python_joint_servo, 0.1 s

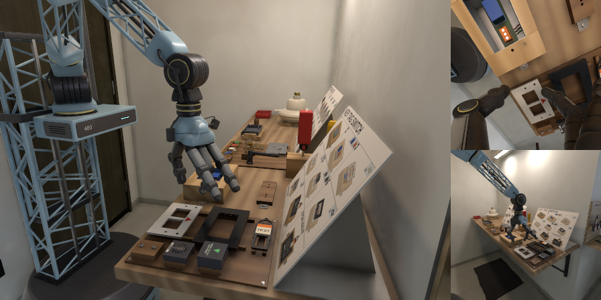R joints 42 42 31 98 -27 49 24, 710 -238 79, 0 0 -100, 92 -38 0, 62, tips 0 -44 176, 30 125 157, 0 41 178, -30 125 157. Torso joints 510. Base. Camera 1051 -843 384, -36 88 -30, 93 37 -1
arm.servo_j([0.734, 0.725, 0.541, 1.705, -0.478, 0.850, 0.411])
arm.gripper.move(0.062)
arm.move_thumb(0.000, -0.044, 0.176)
arm.move_index(0.030, 0.125, 0.157)
arm.move_middle(0.000, 0.041, 0.178)
arm.move_ring(-0.030, 0.125, 0.157)
torso.move(0.510)
base.move(0.000, 0.000, 0.000)

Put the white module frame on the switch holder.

arm.servo_j([0.813, 0.767, 0.603, 1.666, -0.543, 0.883, 0.184])
arm.move_ring(-0.030, 0.126, 0.157)
